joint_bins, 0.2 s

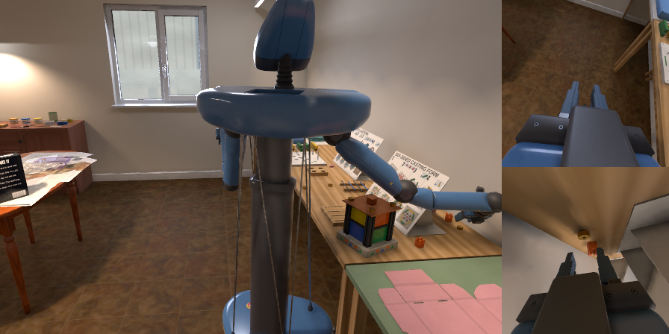R joints 90 46 49 47 -103 86, 242 -788 859, 71 16 -68, -22 98 0, 42. L joints 30 20 142 0 -112 0, 481 448 1056, 66 38 -65, 50 -87 0, 26. Torso joints 576. Base. Camera -1283 -259 1523, 91 27 -31, 29 -96 1

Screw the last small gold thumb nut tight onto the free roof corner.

128 128 117 134 133 120 113 128 128 128 128 128 128 70 128 128 128 128
